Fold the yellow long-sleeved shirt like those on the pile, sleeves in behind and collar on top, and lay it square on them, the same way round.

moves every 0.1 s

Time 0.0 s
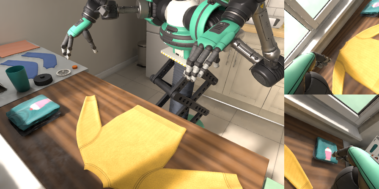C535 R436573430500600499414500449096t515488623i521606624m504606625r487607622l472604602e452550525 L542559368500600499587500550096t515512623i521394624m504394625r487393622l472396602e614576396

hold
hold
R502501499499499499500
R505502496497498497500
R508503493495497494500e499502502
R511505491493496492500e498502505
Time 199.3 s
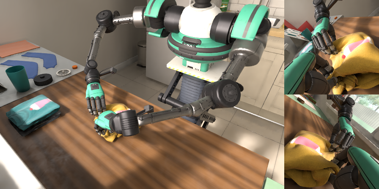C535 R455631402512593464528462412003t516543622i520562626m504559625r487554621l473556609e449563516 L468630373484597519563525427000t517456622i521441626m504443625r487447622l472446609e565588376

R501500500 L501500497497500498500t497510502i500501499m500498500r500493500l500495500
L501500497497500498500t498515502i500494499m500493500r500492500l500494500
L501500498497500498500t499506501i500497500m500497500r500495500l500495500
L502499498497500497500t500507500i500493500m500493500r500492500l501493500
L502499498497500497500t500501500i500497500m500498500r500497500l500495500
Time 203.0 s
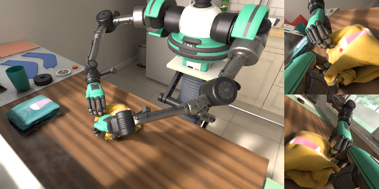C535 R455631402512593464529462412003t516543622i520562626m504559625r487554621l473556609e449563516 L467635372488598513564517426024t515468622i521431625m504429625r487433622l472431609e562587377

Lm500502500r500502499l500502500
Lr500502500l500502500
Lr500502500l500502500
L501502499501500500500m500501500
L501502500502500501500t500507501i500499500m500499500r500499500l500499500
L500503501504500503500t499508501i500498500r500495500l500495500
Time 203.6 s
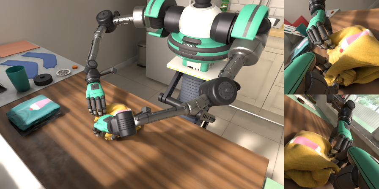C535 R455631402512593464528462412003t516543622i520562626m504559625r487554621l473556609e449563516 L467635372487598515564520426025t515470623i521431625m504430625r487435622l472433609e562587377

L500504501505500504500t500508501i500498500m500498500r500493500l500493500
L500504502505500504500t499506502i500500501m500501500r500496500l500496500
L500506502505500504500i500499500m500501500r500501500l500501500
L500507502505500504500t500498501i500502500m500502500r500505500l500505500
L500508502505500504500t501489498i500506498m500503499r500505500
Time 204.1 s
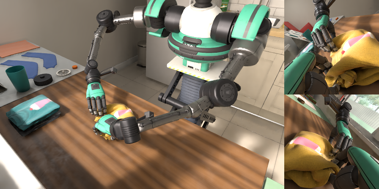C535 R456631402512593464529462412003t516543622i520562626m504559625r487554621l473556609e449563516 L467634373479595523562531428026t515472624i521431625m504431625r487433622l472431610e563589378

L499509503505500504500t501484496i500509498m500504499
L499508503506500504500t502480493i500512497m500507498r500502500l500502500
L500504501506500504500t502484494i500511497m500507498r500502500l500503500
L501501501505500504500t502487495i500509498m500506499r500503500l500503500
L501501500504500504500t501490496m500505499r500504500l500503500
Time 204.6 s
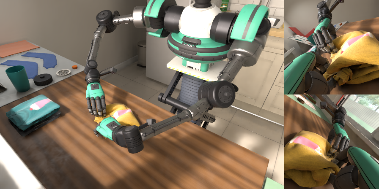C535 R455631402512593464528462412003t516543622i520562626m504559625r487554621l473556609e449563516 L466636374472591532559542432001t517455619i521439624m504438623r487437622l472435610e562591379

L500501500503500503500t501492497r500504500l500503500
Lt500495498i499508498m500503500r500503500l500503500
L500500501t500498500i499506499m500502500r500502500l500503500
Lt499501501i500504499m500501500r500502500
Lt499503502i500503500l501502500
Lt499505502i500502500m500500501
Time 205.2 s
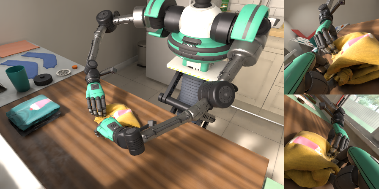C535 R455631402512593464528462412003t516543622i520562626m504559625r487554621l473556609e449563516 L466636374470589534559545433002t516456621i521439625m504440624r487442622l472440610e562591380

Lr500501500
Lt500500501i500505499m501502500r500501500l500501500
L500502500t500497499i500507498m501503499
Lt501488495i500511496m500505498r500501500l500501500
L500502501t502483492i499514495m500507497r500501500
L500501501501500500500t502482491i499515494m500507497
L500501501t502481491l500501500
Li499516494m500507497r500501500
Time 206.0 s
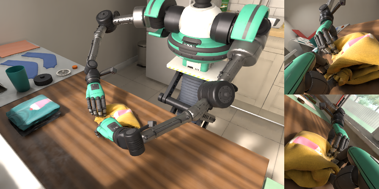C535 R455631402512593464529462412003t516543622i520562626m504559625r487554621l473556609e449563516 L466636374470589535559546433000t517455621i521439625m504441624r487444622l473442610e562591380

L500500501t502481491
Lr500501500l500501500
Li500517494
Lt502481491r500501500
Lm501507497
Lt502480490i500518493l500501500
R500498500 L500496501m501508497
R500496500 L500491501499500500500
R500494500 L501488500t502480490r500501500e508500494
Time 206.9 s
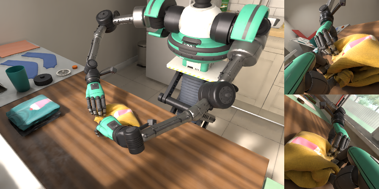C535 R455631402512593464529462412003t516543622i520562626m504559625r487554621l473556609e449562516 L466634375470589534559545433000t517455621i521439626m504442625r487446622l472444610e563592379

R500493500 L502487500499499499500e508500493
R500492500 L502487500e508501495
R500491500 L502487501500499500500e508502496
R500489500 L503486501500499500500
R501488501500499501500 L503484501499498500500
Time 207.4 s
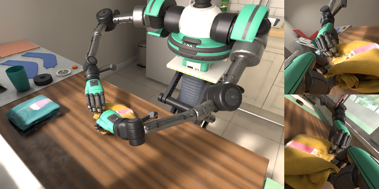C535 R455626402512593464528462412003t516543622i520562626m504559625r487554621l473556609e450560517 L467627375471590532560544433000t517455621i522439626m504442625r487447622l472444610e568592376

R502487501 L503484502499497500500
R501485500500499500500 L504483502499497500500
R501483501500498501500 L505482502499497500500
R502482501499497501500 L505482502499497500500
R503481501499497501500 L505481503499496500500
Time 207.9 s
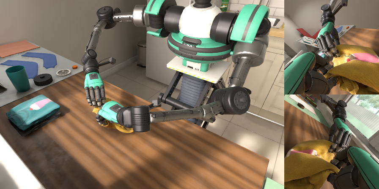C535 R456618403511593464532463413003t516543622i520562626m504559625r487554621l473556609e450558519 L469618376469591528564542436000t517455621i522439626m504442625r487447622l472444610e574594374

R503481501 L505482502498496500500
R501487501500499501500 L503489501
L501496501500499500500
hold
hold
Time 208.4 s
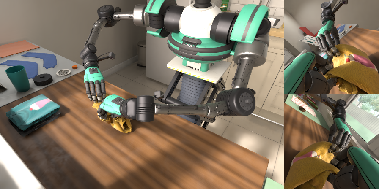C535 R456613403511593464535463414003t516543622i520562626m504559625r487554621l473556609e450557520 L470613376468591525567541438000t517455621i522439626m504442625r487447622l472444610e577594372

hold
hold
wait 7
R500490498499498501500 L503489500499497501500
R500480496499496502500 L507480501498494501500
R500476495499495502500e498492496 L509477500498493501500
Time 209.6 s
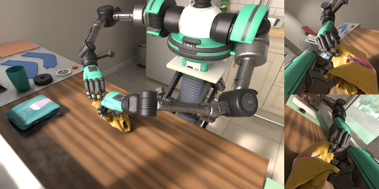C535 R456609402510593464538462415003t516543622i520562626m504559625r487554621l473556609e450556520 L471609376466591522569540440000t517455621i522439626m504442625r487447622l472444609e580595371

R500478495499495502500 L508478500498493501500
R499479495499496502500 L506479500498493501500
R499481495500496501500 L506481500498493500500
R499482494499496501500 L506482500498494500500
R500483494499496501500 L506483500499494501500
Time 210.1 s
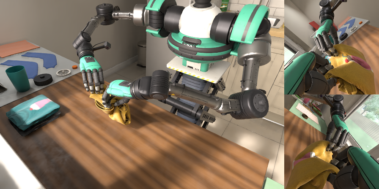C535 R456598399511592463546462419003t516543622i520562626m504559625r487554621l473556609e449553517 L475598376463592514576539448000t517455621i522439626m504442625r487447622l472444610e586594368

R500484495499496502500 L506484500499494501500t502479490
R500484494499496502500 L506485500498493500500e509494494
R500485494499496501500 L505485500498493500500l500501500
R500487494499496501500 L505487500499494500500i498519493
R500488494499496501500 L505488500499494500500m501508497
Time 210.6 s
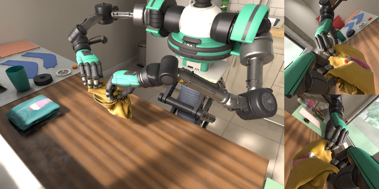C535 R456590396511592462553462424003t517543622i520562626m504559625r487554621l473556609e448552513 L478590376461592507582538457000t516455622i521439626m504442625r487447622l472445610e590591365

R500489494499497501500 L504489499499495501500
R501493496i500481493 L503493499499497501500t503479489m500509497r500501500
R500497499500499500500
Lt503478489i500519493
Rm500491497 Ll500501500
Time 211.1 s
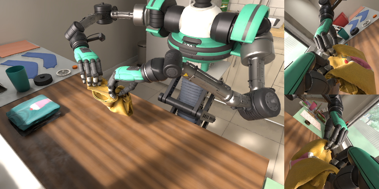C535 R456587394511592462556462426003t517543622i521562626m504559625r487554621l473556609e447552511 L479587375460592503584538461000t516455622i521439626m503443625r487448622l472445609e591591365

Li499520493
R501500500t501523489 Lm501509496r500501500
Lt502477488
Ri499480493m501491496r500499500 Li499520492l500501500
hold
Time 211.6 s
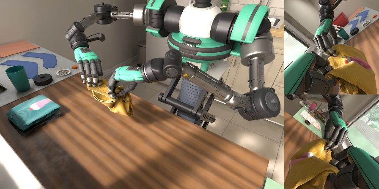C535 R456587394511592462556462426003t517543622i521562626m503559626r487554621l473556609e447552511 L479587375460592503584538461000t516456622i520440626m504444625r487448622l472446610e591591365

Rt502524489l500499500
Rt501525488r500499500
hold
Ri499479492m501490496l500499500
hold
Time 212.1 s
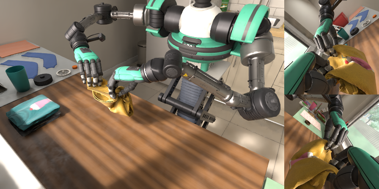C535 R456587394511592462556462426003t518543623i522562626m504559626r487553621l472554609e447552511 L479587375460592503584538461000t516456622i520440626m504444625r487449622l472447609e591591365

Rr500499500
hold
Rt501525487 B500499500
B500494500
B500486500
L498499502 B500476500
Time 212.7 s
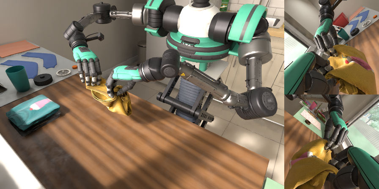C535 R453587396511592462556463426003t519542623i523561626m504558626r487552621l472554609e445552513 L476587377460591504584538461000t516456622i520440626m504444625r487449622l472447609e589591367

B500468500
B500461500
B500454499
B500449500
B500445500
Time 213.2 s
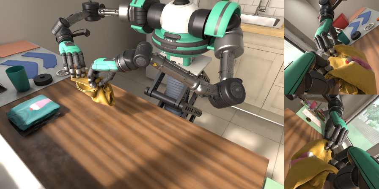C535 R434587412511592462556463426003t519542623i523561626m504558626r487552621l472554609e428552527 L457587393460592503584538461000t516456622i520440626m504444625r487449622l472447609e571591381

B500442499
B500441499
B500442500
B500445500
B500448500
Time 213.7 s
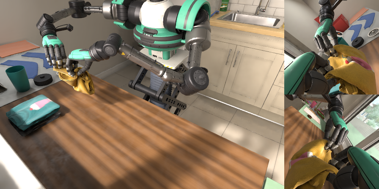C535 R409587432511592462555462426003t519542623i523561626m504558626r487552621l472554609e403552547 L432587413460592503584538460000t516456622i520440626m504444625r487449622l472447609e547591400

B500453500
B500459500
B500466499
B500474500
B500483500
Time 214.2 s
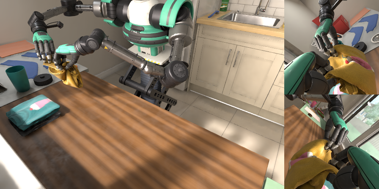C535 R394587444512592462555462426003t519542623i523561626m504558626r487552621l472554609e387552560 L417587425460592503584538460000t516456622i520440626m504444625r487449622l472447609e531591414

B500492500
hold
hold
hold
hold
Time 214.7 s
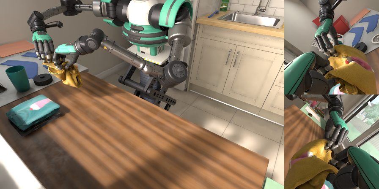C535 R394587445511592462556462426003t519542623i523561626m504558626r487552621l472554609e386552561 L417587426460592504584538460000t516456622i520440626m504444625r487449622l472447609e529591415

hold
hold
hold
hold
R490500489 L491500489
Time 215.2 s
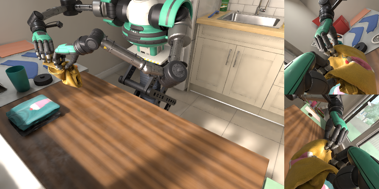C535 R394587444511592462556462426003t519542623i523561626m504558626r487552621l472554609e386552562 L417587425460592504584538460000t516456622i520440626m504444625r487449622l472447609e529591415

R481500479500501500500 L481500479499499499500
R478502475 L478501476
R479502477 L480502477
R481501480499501501500 L483501479499499501500
R484501482 L485501482499498501500
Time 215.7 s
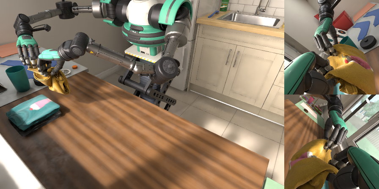C535 R382588432511592462555462425003t519542623i523561626m504558626r487552621l472554609e384553548 L406588413461592502584537461000t516456622i520440626m504444625r487449622l472447609e520586415

R486502484499501501500e500499481 L487501485499498501500
R487502486499501502500 L488502486
R488503487 L489503487499499501500
R489506489500501501500 L491506489498498500500
R491507491500502501500 L492508491498498500500
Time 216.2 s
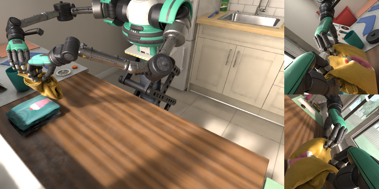C535 R375590424509592461554463425003t519542623i523561626m504559626r487552621l472554609e384554538 L400590406460592500585537463000t515456622i520440626m504444625r487449622l472447609e514584416

R492509492499502502500 L493509492498498500500
R493510493499502503500 L494510493498498500500
R495511495 L495510495498499500500
R497507497 L498507498
hold
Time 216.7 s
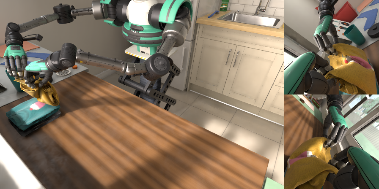C535 R372595421505592460554464424003t518542623i523561626m504559626r487552621l472554609e385556534 L397595403460592497586536463000t515456622i520440626m504444625r487449622l472447609e512584417

hold
R500499501500501501500
hold
R500499501500500500500
hold
hold
